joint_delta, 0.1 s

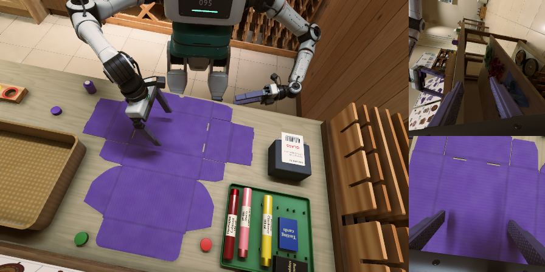R joints 99 32 -92 67 -70 81 -44, 590 -142 907, 6 33 -94, 98 -19 0, 128. L joints 2 64 -25 103 -34 56 -173, 383 164 803, 15 -97 -17, -32 11 -94, 54. Torso joints 249. Base. Camera 976 -53 1555, -47 8 -88, 1 100 8

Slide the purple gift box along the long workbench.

R493502499503497493498500 L500501500501500499501500
